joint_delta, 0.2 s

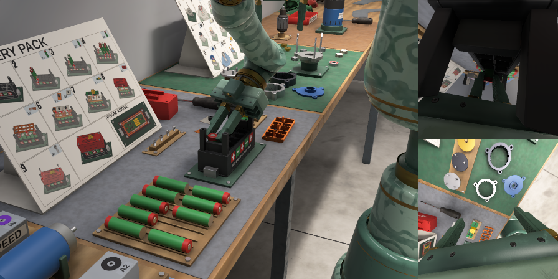R joints 99 43 -117 98 -111 79 -104, 465 -241 204, 0 0 -100, -71 -71 0, 110. L joints 73 8 -127 82 109 -129 39, 381 215 71, 10 80 -60, -99 13 0, 20. Torso joints 458. Base. Camera -82 947 467, 50 -76 -42, -84 -55 0

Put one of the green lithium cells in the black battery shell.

L501499500501502499502515 B500500500
